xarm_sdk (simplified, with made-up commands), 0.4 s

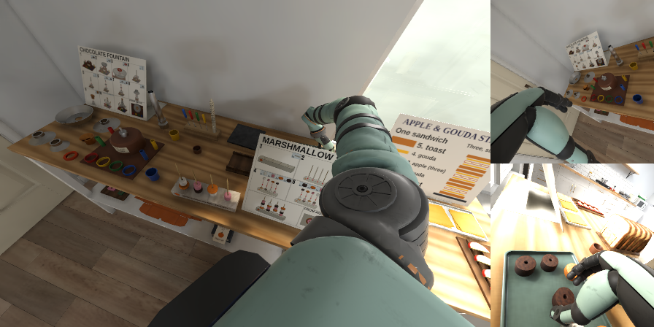R 267 -719 44, -4 -31 -95, -99 11 1, 43, tips 13 11 104, 18 67 105, 3 67 105. L 414 145 519, 0 0 -100, -100 0 0, 81, tips 13 10 103, 18 -89 104, 3 -90 105. Base. Head -39 47. Camera 107 -52 606, 46 -43 -78, -62 -78 6
right.set_servo_cartesian([266.9, -718.6, 43.5, 179.7, -17.9, -96.3])
right.set_gripper_position(456)
right.move_thumb(13.0, 11.5, 104.4)
right.move_index(17.8, 67.3, 105.2)
right.move_middle(3.2, 67.3, 105.0)
left.set_servo_cartesian([413.7, 144.7, 519.2, -179.9, 0.1, -89.9])
left.set_gripper_position(850)
left.move_thumb(12.7, 10.3, 103.3)
left.move_index(17.8, -89.1, 104.3)
left.move_middle(3.5, -89.5, 105.2)
base.move(0.0, 0.0, 0.0)
head.move(-38.7, 46.5)

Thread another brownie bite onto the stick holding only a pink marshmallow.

right.set_servo_cartesian([261.4, -713.4, 23.5, 180.3, -17.7, -96.0])
right.set_gripper_position(305)
right.move_thumb(13.0, 18.6, 104.4)
right.move_index(17.8, 58.9, 105.2)
right.move_middle(3.2, 59.3, 104.9)
left.set_servo_cartesian([414.4, 144.4, 518.9, -179.9, 0.0, -89.9])
base.move(-0.1, -0.2, 0.0)
